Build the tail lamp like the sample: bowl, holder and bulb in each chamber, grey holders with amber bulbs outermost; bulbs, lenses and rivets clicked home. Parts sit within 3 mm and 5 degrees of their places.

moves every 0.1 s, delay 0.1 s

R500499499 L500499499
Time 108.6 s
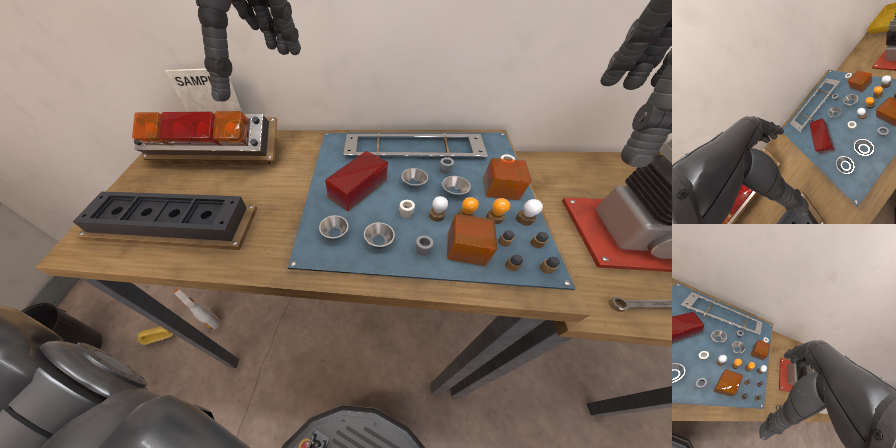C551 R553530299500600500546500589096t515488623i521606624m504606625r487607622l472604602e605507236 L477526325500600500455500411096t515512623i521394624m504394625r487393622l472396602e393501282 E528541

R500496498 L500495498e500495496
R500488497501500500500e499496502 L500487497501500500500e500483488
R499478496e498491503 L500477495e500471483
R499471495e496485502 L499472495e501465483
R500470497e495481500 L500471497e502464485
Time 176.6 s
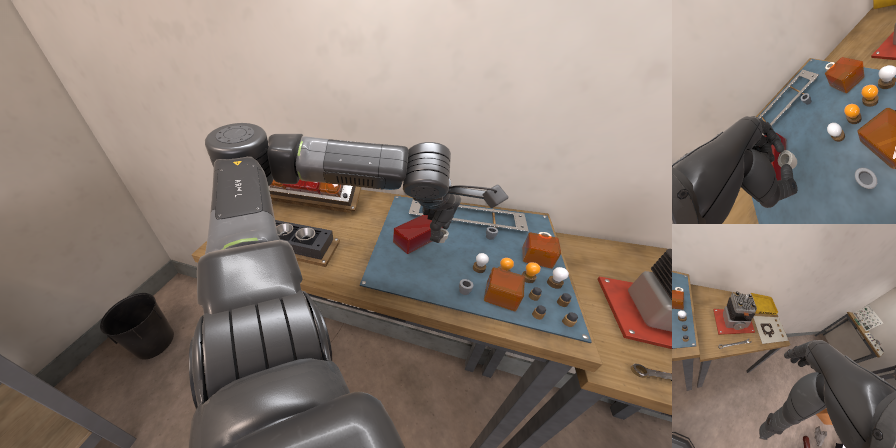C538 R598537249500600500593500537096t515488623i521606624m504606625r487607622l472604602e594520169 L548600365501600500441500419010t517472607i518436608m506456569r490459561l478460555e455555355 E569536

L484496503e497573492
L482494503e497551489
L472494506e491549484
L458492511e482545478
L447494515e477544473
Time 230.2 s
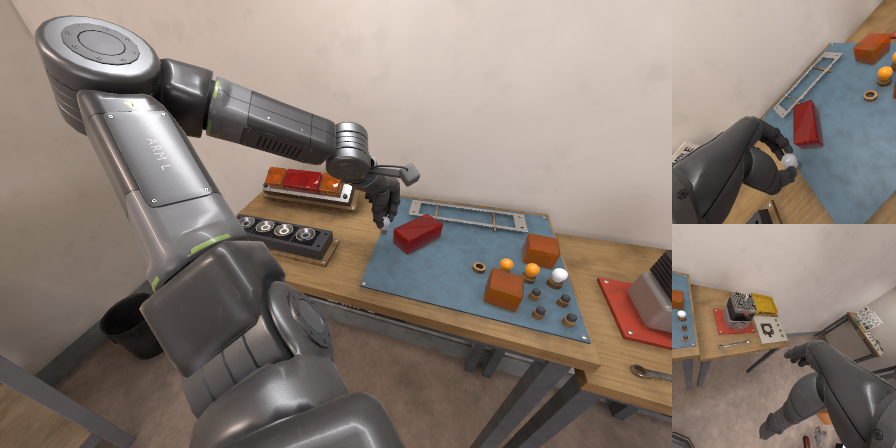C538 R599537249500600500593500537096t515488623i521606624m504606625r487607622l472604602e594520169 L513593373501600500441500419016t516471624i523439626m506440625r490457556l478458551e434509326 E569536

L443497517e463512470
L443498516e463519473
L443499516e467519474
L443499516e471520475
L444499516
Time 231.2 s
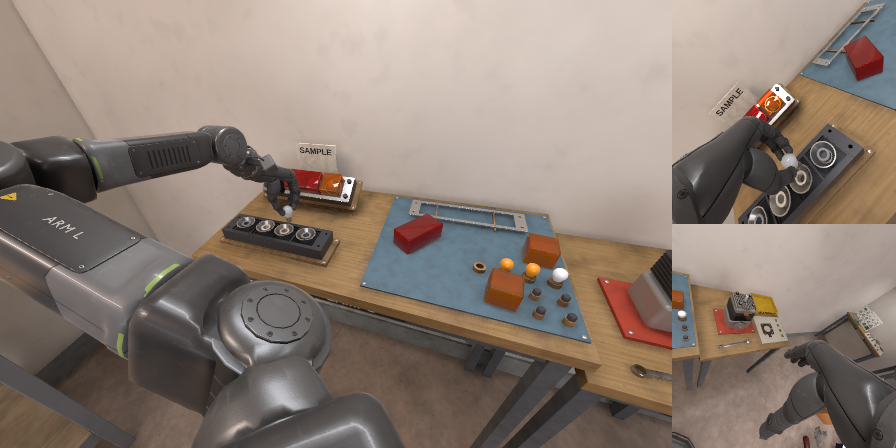C538 R599537249500600500593500537096t515488623i521606624m504606625r487607622l472604602e595520169 L456593390501600500442500419016t516471624i523439626m506440625r490457556l478458551e407531303 E569536

L458508512
L472510508
L487511504
L498509501
hold
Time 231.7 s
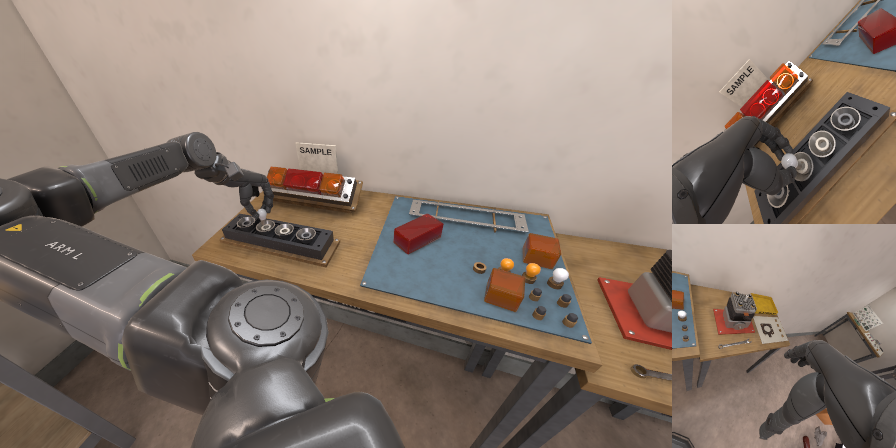C538 R599537249500600500593500537096t515488623i521606624m504606625r487607622l472604602e595520169 L443598394501600500442500419016t516471624i523439626m506440625r490457556l478458551e404539302 E569536

hold
L501499499
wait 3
L502499500
L503499500
hold
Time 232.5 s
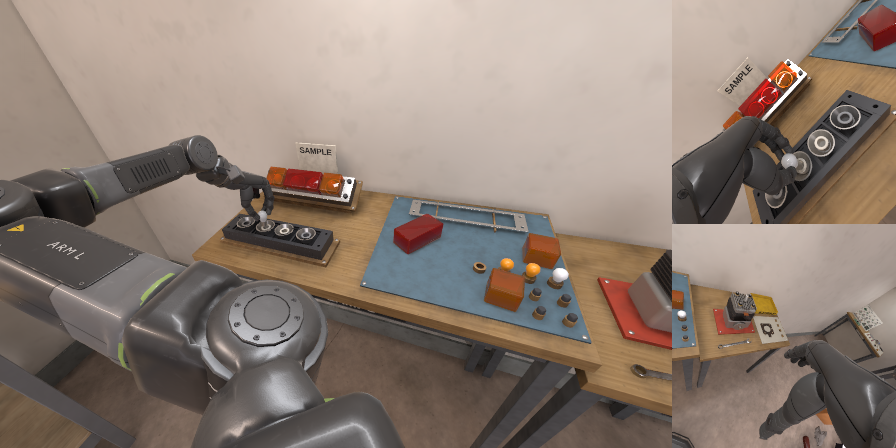C538 R599537249500600500593500537096t515488623i521606624m504606625r487607622l472604602e595520169 L443599394500600500442500419016t516471624i523439626m506440625r490457556l478458551e404539303 E569536

hold
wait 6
L501499500501500500500t499492498
L500500500502500498500
L500501499503500497500
L500502499
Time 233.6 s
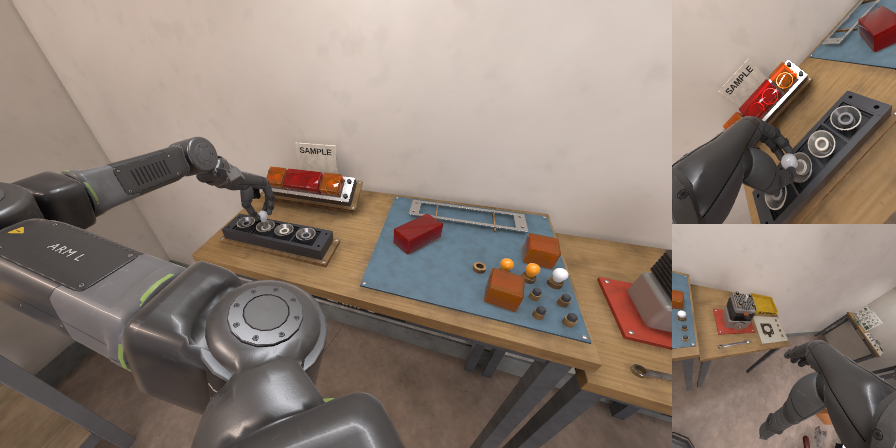C538 R599537249500600500593500537096t515488623i521606624m504606625r487607622l472604602e595520169 L443599394503600502442503419016t515471624i523439626m506440625r490457556l478458551e403541301 E569536

L501503499501500499500
L501504499
L501505500
L501505500
L502505499
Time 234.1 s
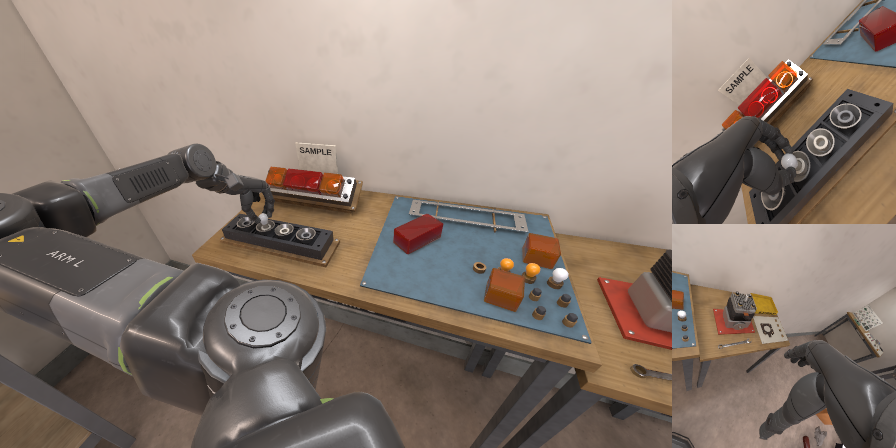C538 R599537249500600500593500537096t515488623i521606624m504606625r487607622l472604602e595520169 L443602394504600503442504419016t515471624i523439626m506440625r490457556l478458551e403543301 E569536

L502505499
L501503499t501496499i500503499m500502499
L501501500t501500500i500501500m500501500
Lt500501500i500499500m500499500
Lt500501500i500498500m500498500
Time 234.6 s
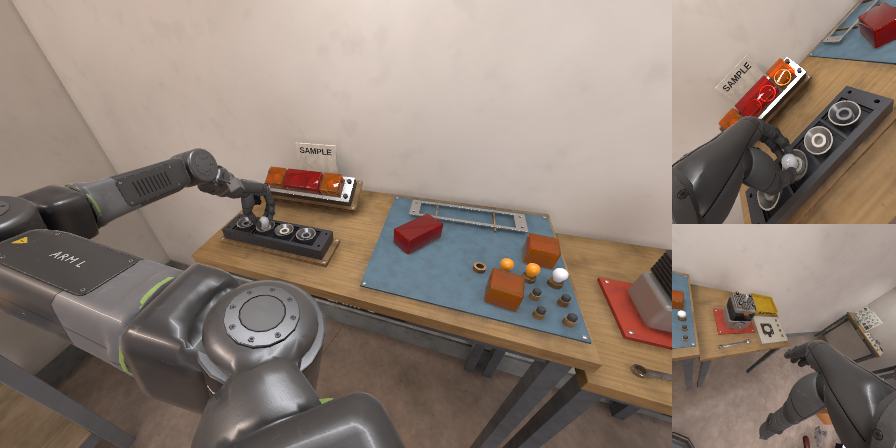C538 R599537249500600500593500537096t515488623i521606624m504606625r487607622l472604602e595520169 L443604394504600503442504419018t515472624i524438626m506440625r490457556l478458551e403543301 E569536

Lt499502500i500497500m500497500
Lm500497500
Li500497500m500497500r500500501l500500501
Lt500499500m500497500r500501502
Lr500502506l501502505
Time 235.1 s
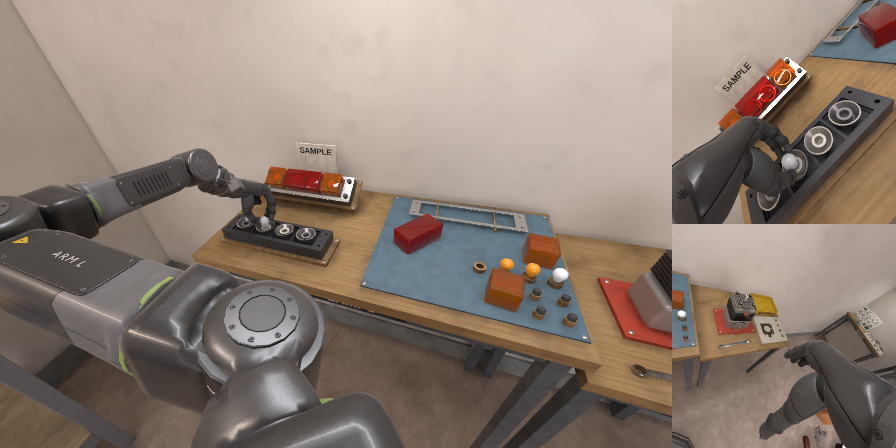C538 R599537249500600500593500537096t515488623i521606624m504606625r487607622l472604602e595520169 L443604394504600503442504419024t514474624i524434626m506435625r490458557l478458552e403543301 E569536

Lr500501504l501501503
Ll501503504
Lr500500502l501502503
hold
L502497499r500500502
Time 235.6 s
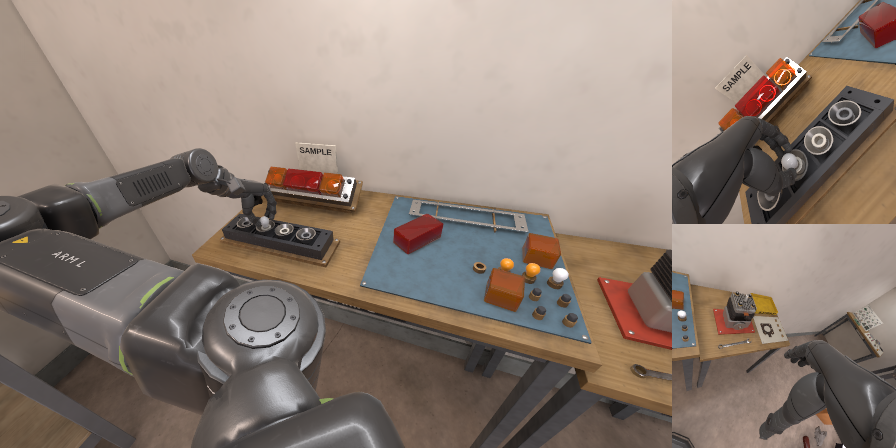C538 R599537249500600500593500537096t515488623i521606624m504606625r487607622l472604602e595520169 L443604394504600503442504419023t515473624i524434626m506434625r490459563l479462558e403543301 E569536

L504489498r500500502l500499501
L509481496t500503500i500497500m501497500r500500502
L527481492t500505500i500495500m501494500r500500502l500499501
L544487486l500500501
L556493483m500497500r500501501e512468509
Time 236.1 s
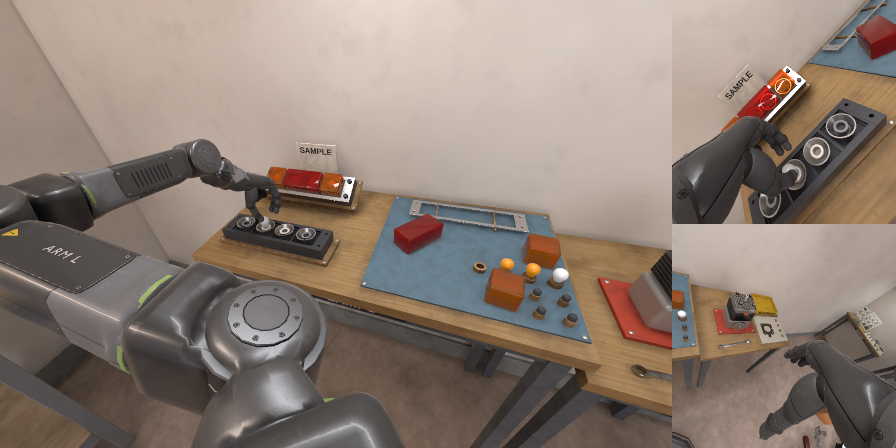C538 R599537249500600500593500537096t515488623i521606624m504606625r487607622l472604602e595520169 L452597391504600503442504419032t514477624i524430626m507429625r490459565l479461559e405537301 E569536

L558496482
L558498483
L557497483499500500500
L556498482
L556499482
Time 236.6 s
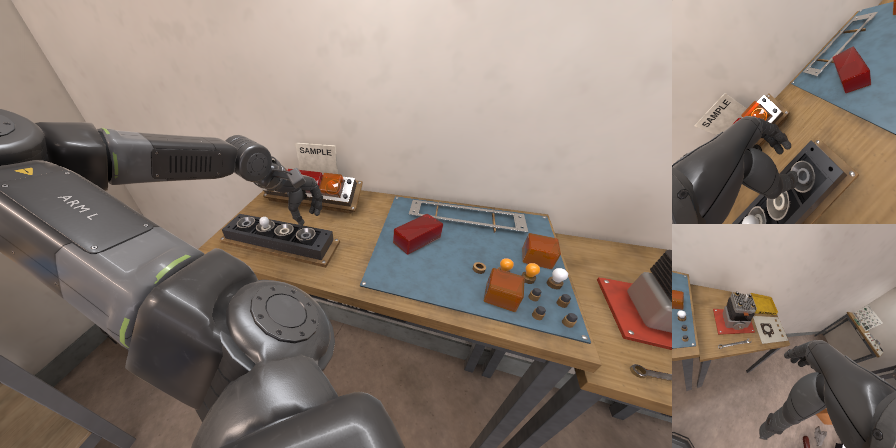C538 R599537249500600500593500537096t515488623i521606624m504606625r487607622l472604602e595520169 L480596383503600502442503419033t514477624i524429626m506429625r490460566l478461559e415519310 E569536

L557500482500500500500
L558499482e524493529
L557499482499500500500
L556499483
L556500482
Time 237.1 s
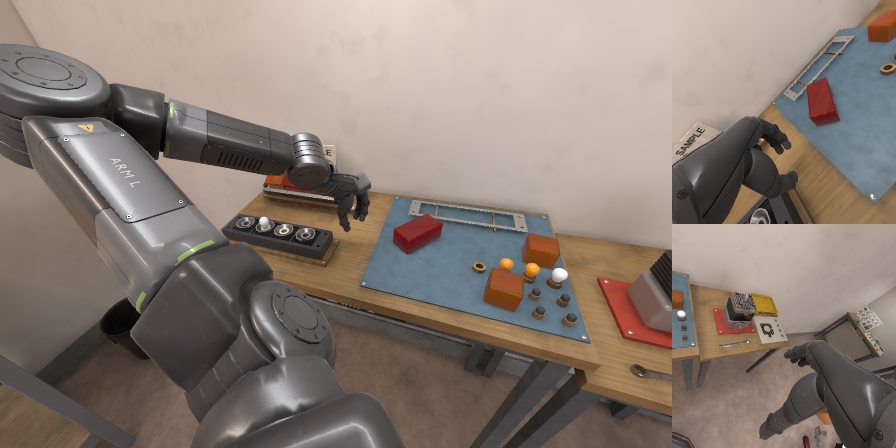C538 R598537249500600500593500537096t515488623i521606624m504606625r487607622l472604602e594520169 L507597374502600501441502419033t514477624i524429626m506429625r490460566l478461559e427516325 E569536

L556500482
L557501482500500500500
L556501483
L556501483
L554501483500500500500
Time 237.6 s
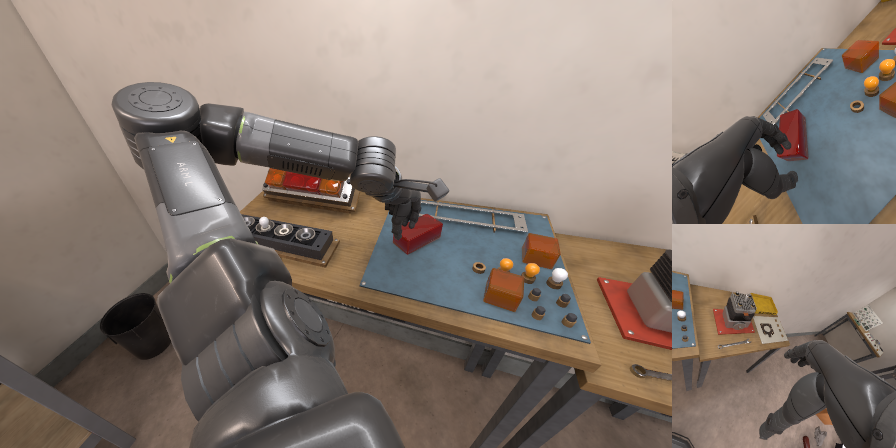C538 R598537249500600500593500537096t515488623i521606624m504606625r487607622l472604602e594520169 L538597365502600501441502419033t514477624i524429626m506429625r490460566l478461559e442532346 E569536

L547501484
L537501488
L532501489500499500500e547585512
L537501487e558572504
L547501484500500501500e568555499
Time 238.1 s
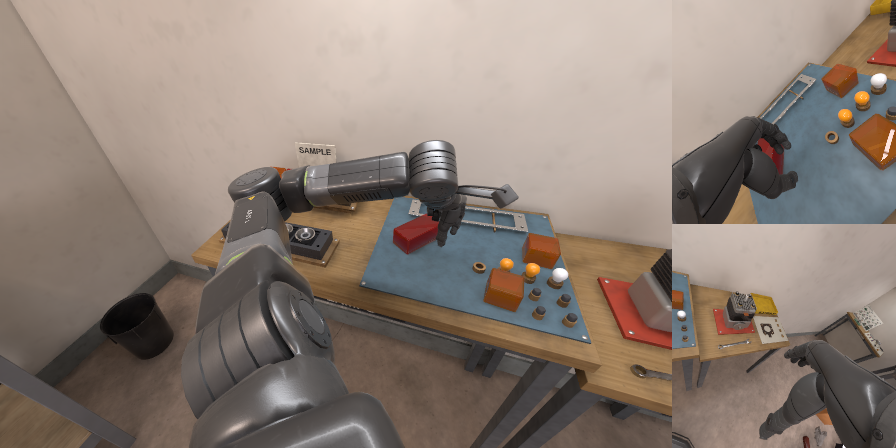C538 R598537249500600500593500537096t515488623i521606624m504606625r487607622l472604602e594520169 L557598360502600501442501418033t515477624i524429626m506429625r490460566l478461559e466572356 E569536

L554502481
L556503480
L556504480
L554505481500501500500
L549506483
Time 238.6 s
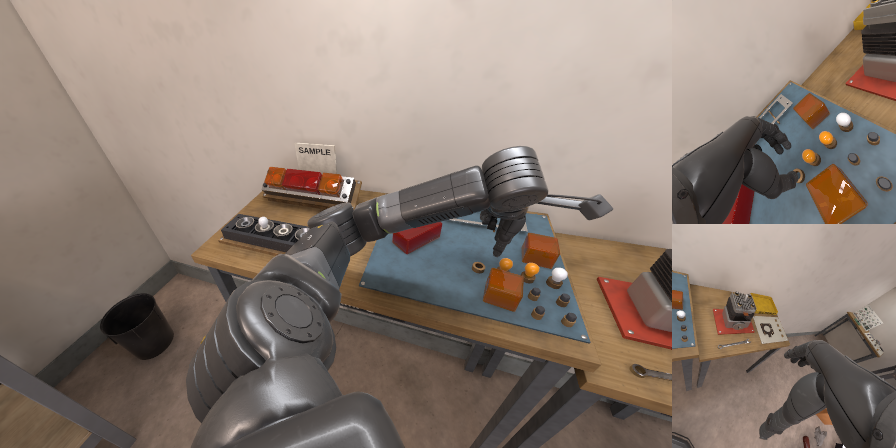C538 R598537249500600500593500537096t515488623i521606624m504606625r487607622l472604602e594520169 L584601351500600500441500419033t515477624i524429626m506429625r490460566l478461559e499586351 E569536

L540507486
L527508490
L513509495
L503507498
L499504499
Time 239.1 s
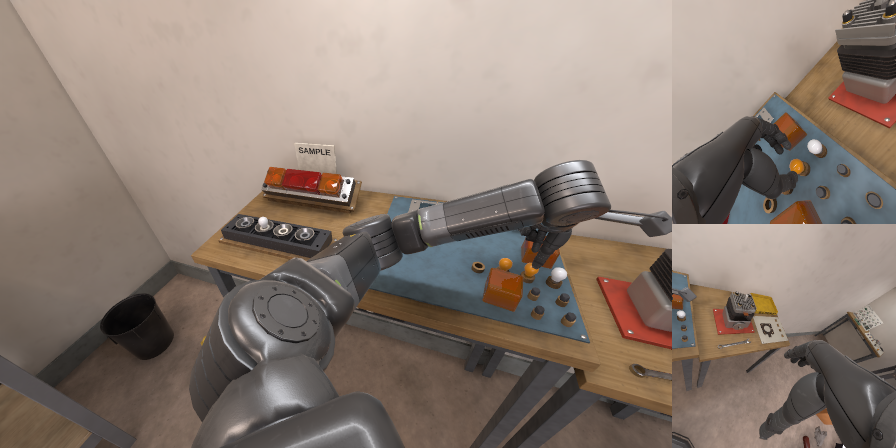C538 R598537249500600500593500537096t515488623i521606624m504606625r487607622l472604602e593520169 L594605348500600500441500419033t515477624i524429626m506429625r490460566l478461559e509589347 E569536

hold
hold
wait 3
L498499499
hold
hold
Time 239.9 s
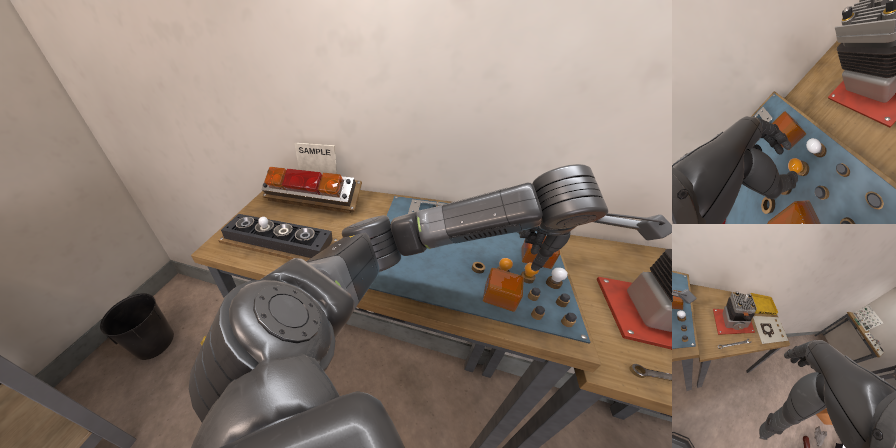C538 R598537249500600500593500537096t515488623i521606624m504606625r487607622l472604602e594520169 L594605348500600500441500419033t515477624i524429626m506429625r490460566l478461559e509589347 E569536

hold
L498505499
L498511499
L498513499
L499509499
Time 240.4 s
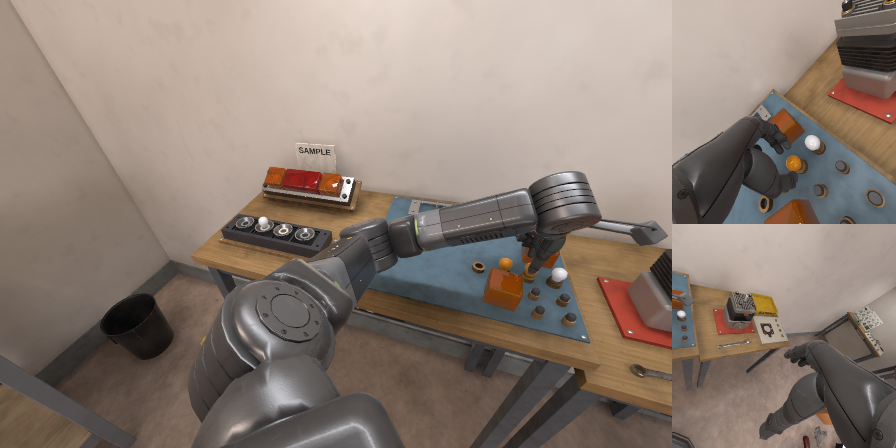C538 R598537249500600500593500537096t515488623i521606624m504606625r487607622l472604602e594520169 L593609348501600500441500419033t515477624i524429626m506429625r490460566l478461559e507591347 E569536

L499506499
L500502499
hold
hold
Lt500497500i500504500m500503500
Lt500495500i500506500m500505500
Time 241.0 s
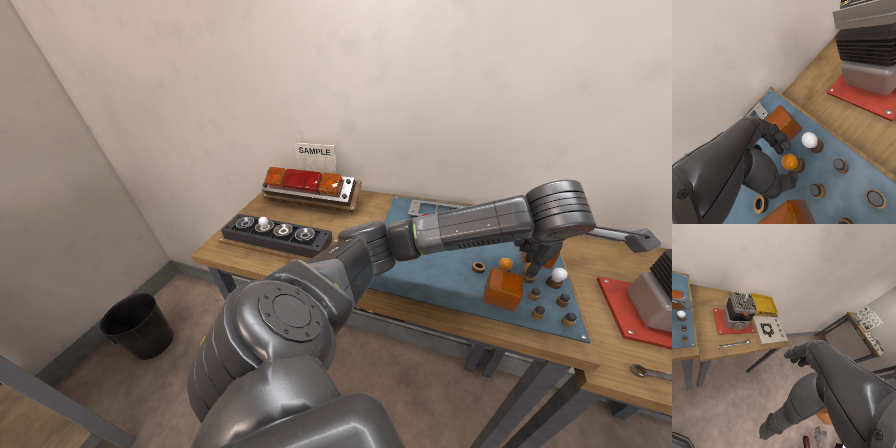C538 R598537249500600500593500537096t515488623i521606624m504606625r487607622l472604602e594520169 L593611348500600500441500419032t515477624i524430626m506429625r490460566l478461559e507591346 E569536

Li500506500m500505500
Lt500496500i500506500m500505500
Lt500496500i500506500m500505500
Li500506500m500505500
Lt500501500m500505500
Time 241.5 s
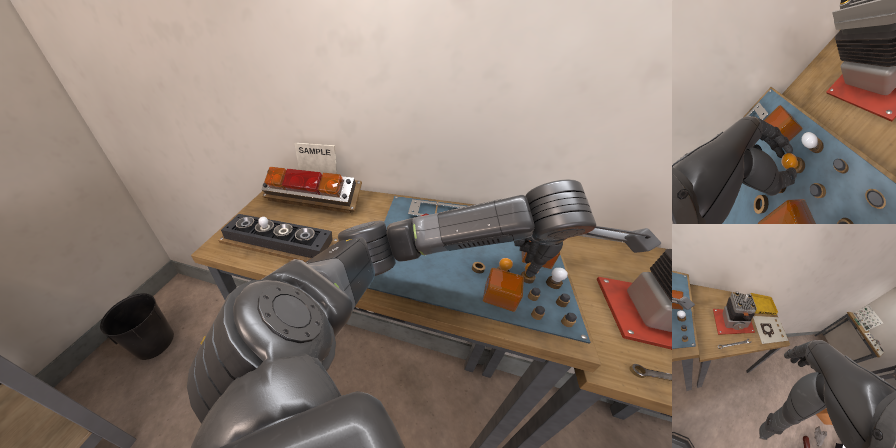C538 R598537249500600500593500537096t515488623i521606624m504606625r487607622l472604602e594520169 L593611348501600500441500419019t515471624i524438626m506437625r490460566l478461559e507591346 E569536

Li500501499m500505500
Lm500506500
Lt501497499i499503499m500501499
Lt501492498i499505499m500501498r500500499l501499499
Lt501493499m500501499r500500497l501499498
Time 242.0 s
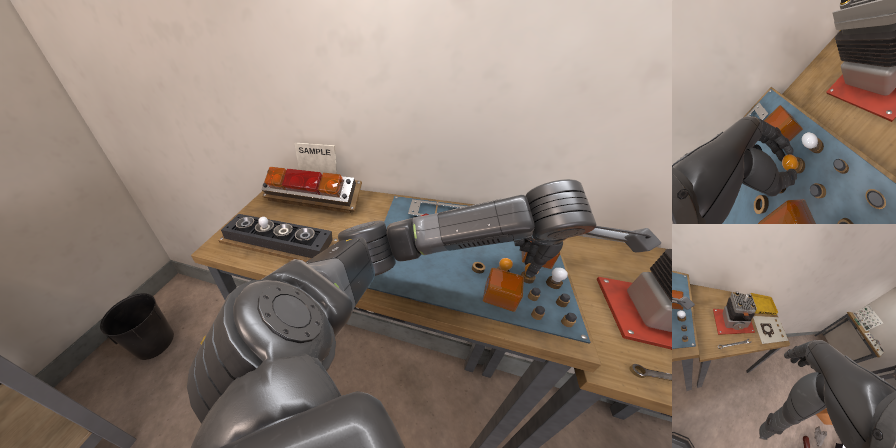C538 R598537249500600500593500537096t515488623i521606624m504606625r487607622l472604602e594520169 L593611348501600500441500419017t515473624i524440625m507441626r490460566l478461559e507591346 E569536

L499497499t500493499m500502499l501500497
L499487499i499505499r500500497l500500497
L498475499r500500497
L489464502r500500497l500500498e501483507
L477461505
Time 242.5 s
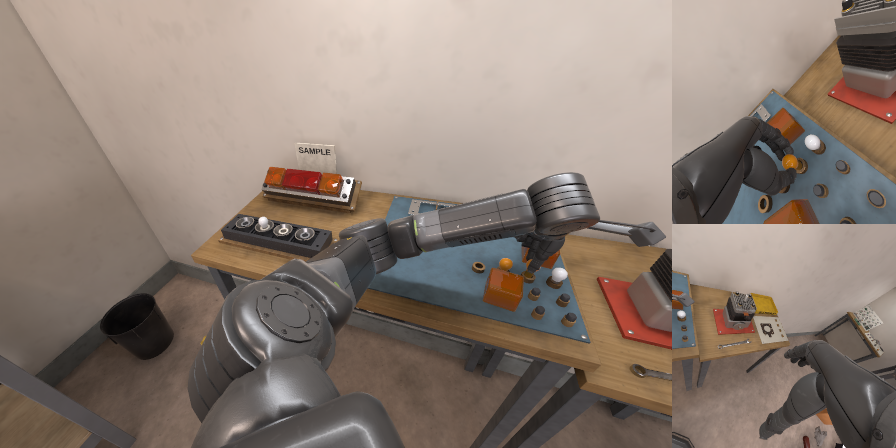C538 R598537249500600500593500537096t515488623i521606624m504606625r487607622l472604602e594520169 L592603349500600500441500419016t514472624i524441626m507441625r490460561l479461555e508588347 E569536

L461467511r500499498l500499498
L450479515
L443487517t501492498
L443489517i499505498m499503499r500499499l500499499
L443491517t501491498i499506498r500499498l500499498
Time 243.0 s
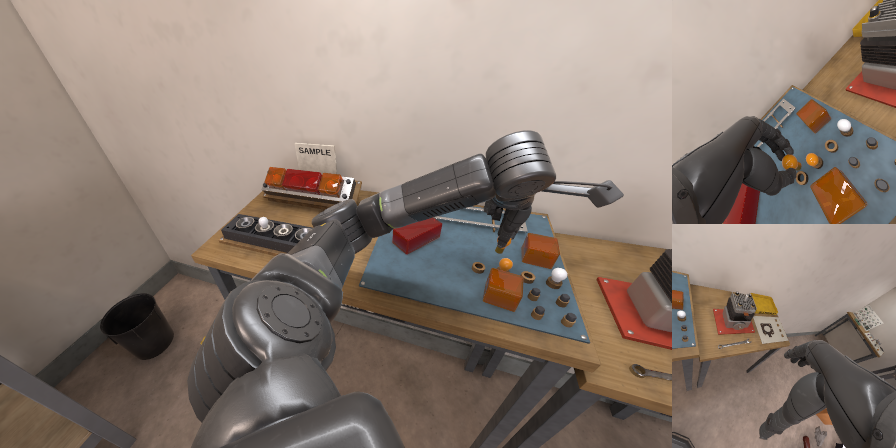C538 R598537249500600500593500537096t515488623i521606624m504606625r487607622l472604602e594520169 L569593356501600500441501419016t514472624i524441626m506441625r490459559l478459553e487582355 E569536

L444492517e429466508
L453493513m500503499r500499498e435458503
L463494510t501492498m500502499e444448498
L470495508t501493499i499505499r500499499e448429493
L470495508t501494499m500501500r500499500l501500501e450408481
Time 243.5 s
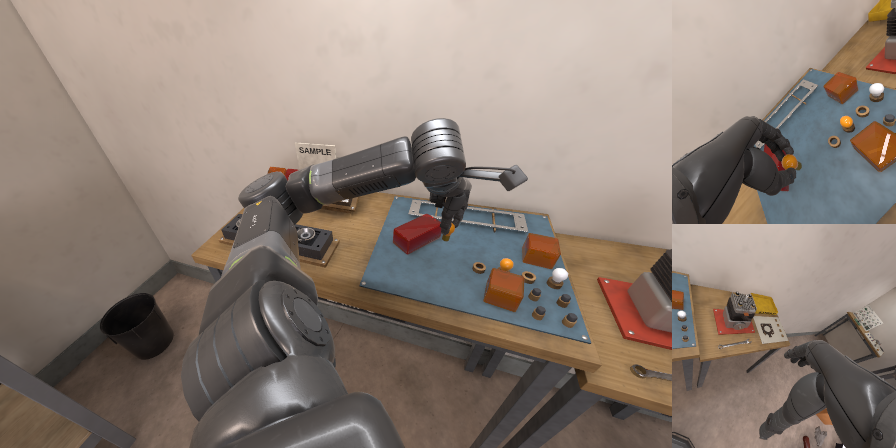C538 R599537249500600500593500537096t515488623i521606624m504606625r487607622l472604602e594520169 L549591362501600500441501419016t514472624i524441626m506441625r490458557l478459552e456559356 E569536

L462494511t501493498i499505498r500500501e451407468
L453494513t501492498i499506498m500502499e452424459
L446493516t501491498m500503499
L443494518t501493498m500502499r499499499l500500499
L443495518t501494499r500500499
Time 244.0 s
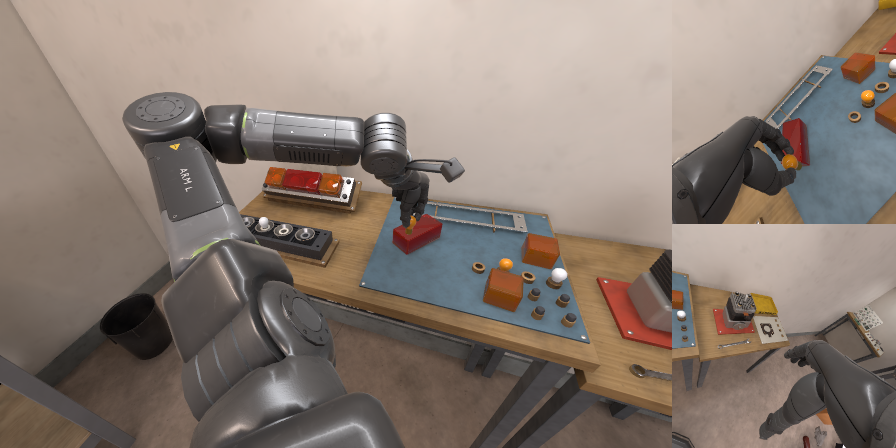C538 R599537249500600500593500537096t515488623i521606624m504606625r487607622l472604602e594520169 L527589369500600500441500419015t514472624i524441626m506441625r490458558l479459552e433525337 E569536

L444495518t501493499l500501500
L444496517t501492498
L444496517t502490498m500502499l501500500
L444496517r499499499l500499499
L443497518t501494499i499505498m500501500r499499500l500499500
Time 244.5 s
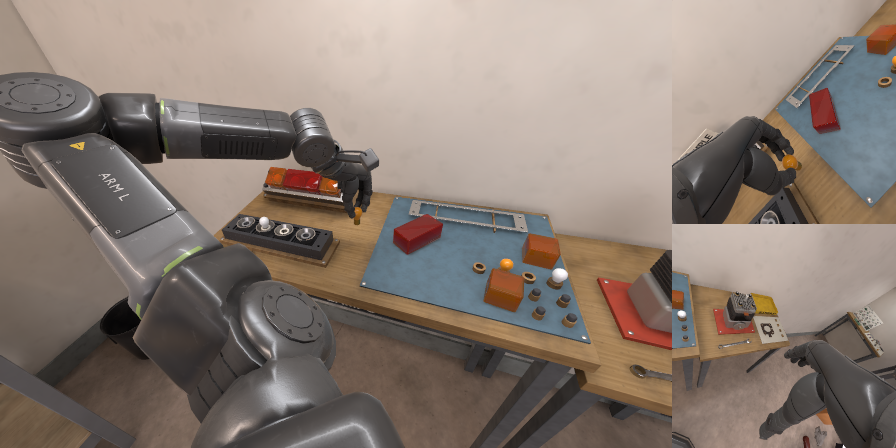C538 R599537249500600500593500537096t515488623i521606624m504606625r487607622l472604602e595520169 L499587378501600500441500419015t514472624i524441626m506441625r490458557l479459552e418520316 E569536

L444498517t501493499i499506498e477517474
L443498517t501494499i499505498r500500501e479521477
L444498517e482522481
L443499518r500501501l501501501e485522484
L445500517t501493498e488522489
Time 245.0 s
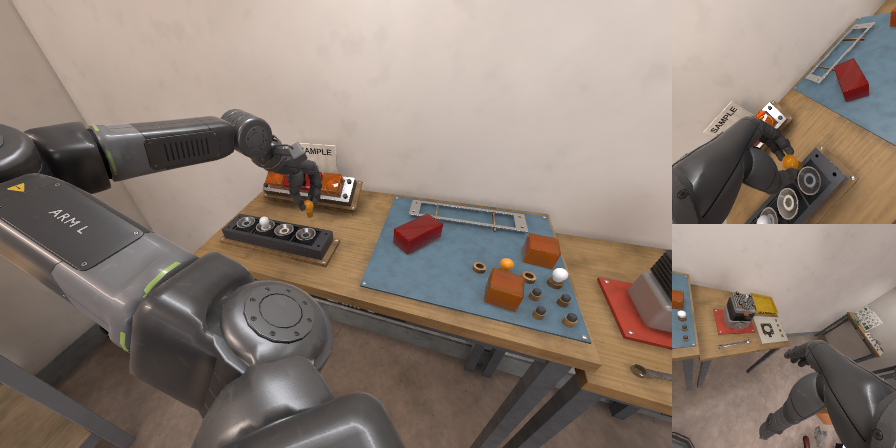C538 R598537249500600500593500537096t515488623i521606624m504606625r487607622l472604602e595520169 L467587387501600500441501419016t514472625i524441626m506441626r490458558l478459552e408530305 E569536

L445500517t501492498i498506498m500502499e490522492
L445500517t501493498
L444502518m500501499
L445506517
L447509517t502492498
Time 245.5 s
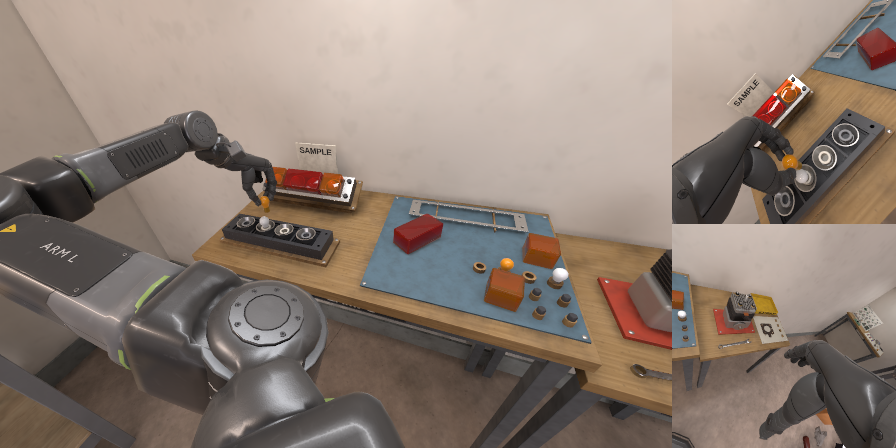C538 R599537249500600500593500537096t515488623i521606624m504606625r487607622l472604602e595520169 L439588396501600500441500419016t514472624i524441626m506441625r490458558l479459553e404541303 E569536

L463517512m500502499r500499499l500499499
L480523507t502491498i499507498
L494522502t501491498r500499498
L500515500t501494499i499506498m500501500r500500499
L502507499
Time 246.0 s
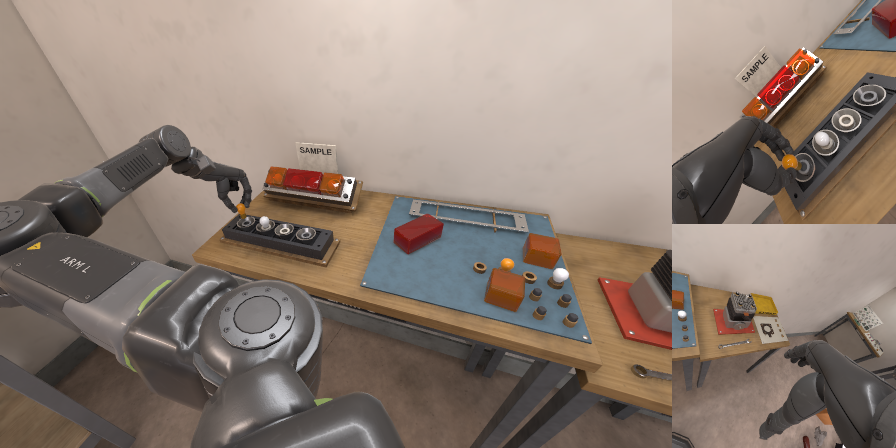C538 R599537249500600500593500537096t515488623i521606624m504606625r487607622l472604602e595520169 L428597399501600500441500419016t514472624i524441626m506441625r490457557l478458552e404549305 E569536

Lr500501501l501501501
Li499505499
hold
hold
hold
